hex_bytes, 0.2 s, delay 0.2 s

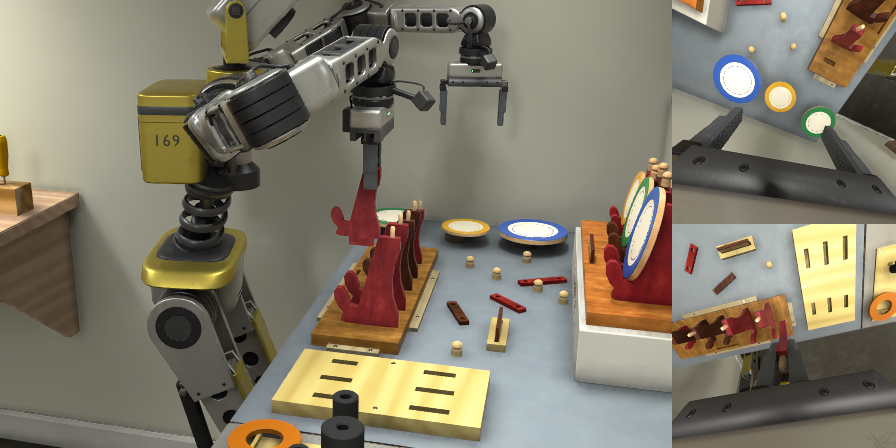R 58 348 1289, 0 100 0, -25 0 -97, 11. L 292 349 1793, 0 100 0, -100 0 5, 110. Base. Camera 640, 0 31 95, 100 0 0

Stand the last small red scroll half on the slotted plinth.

8095937A9800800800FF1800800800800800800000800800800
